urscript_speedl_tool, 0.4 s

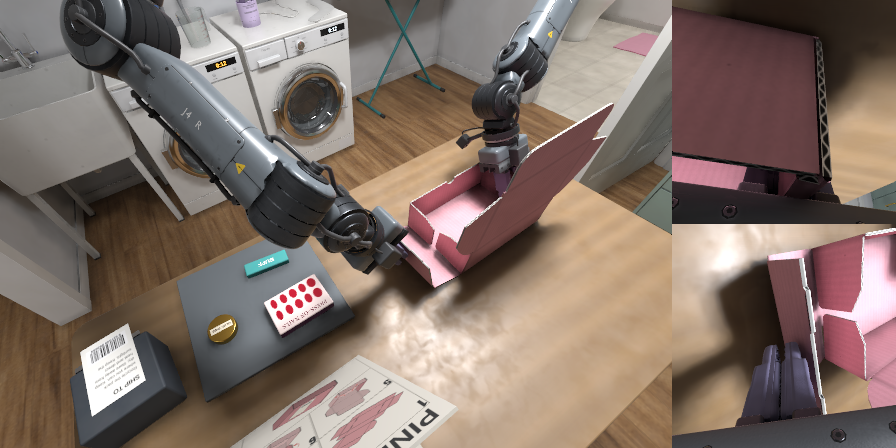R 64 483 331, 45 84 29, 71 -54 45, 6. L 340 536 512, 26 88 -40, 84 0 54, 13. Base. Camera 1418, -7 76 65, 100 9 0

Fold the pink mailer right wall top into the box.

speedl(in_tool([0.000, 0.096, 0.030, 0.01, -0.01, 0.00]), a=5) # right
rq_move(97) # right
speedl(in_tool([0.000, 0.000, 0.000, 0.00, 0.00, 0.00]), a=5) # left
rq_move(254) # left
set_base([0.000, 0.000, 0.000])
